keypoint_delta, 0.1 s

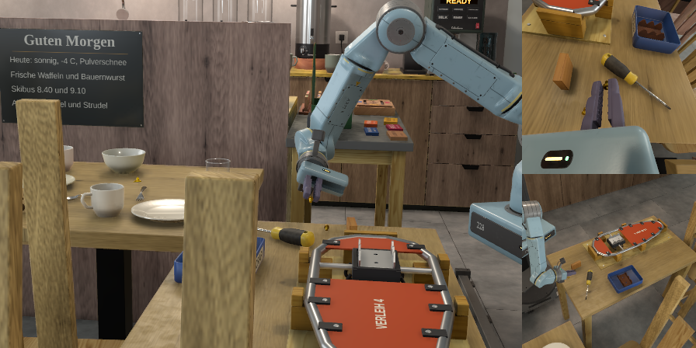R 107 372 1525, -10 36 -93, -95 -32 -2, 9. Base. Camera 445, 0 21 98, 100 -2 0

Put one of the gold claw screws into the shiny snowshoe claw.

R506459463488537521513532511 B500500500
